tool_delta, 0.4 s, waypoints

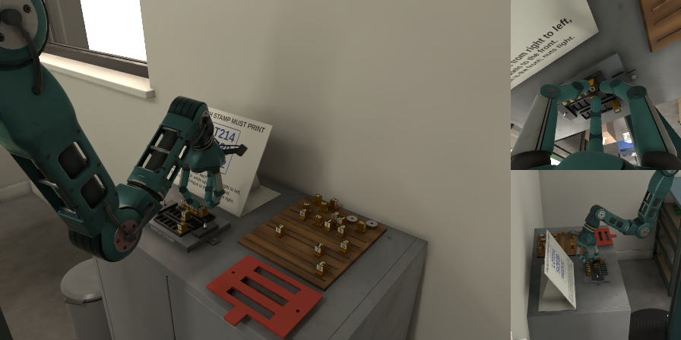R -120 463 792, -1 100 -1, -21 -2 -98, 21, tips 0 -19 152, 14 8 152, -18 11 153. Base. Camera 1426, 0 43 90, 100 0 0

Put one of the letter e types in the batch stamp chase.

R600491489499501498501t500500500i503502501m501500500 B500500500
